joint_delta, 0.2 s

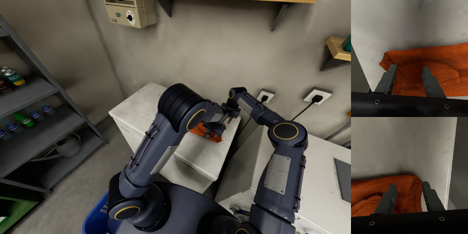R joints 2 69 34 46 -51 80 -141, 650 -106 58, 0 1 -100, -20 -98 -1, 44. L joints -48 53 -26 90 0 37 10, 511 -40 67, 23 -7 -97, 34 94 2, 45. Torso joints 525. Base. Head 20 49. Camera 47 26 686, 62 23 -75, 34 -94 0

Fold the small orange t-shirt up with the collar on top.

R500500500500500500502500 L469521486493517496560500 B500500500
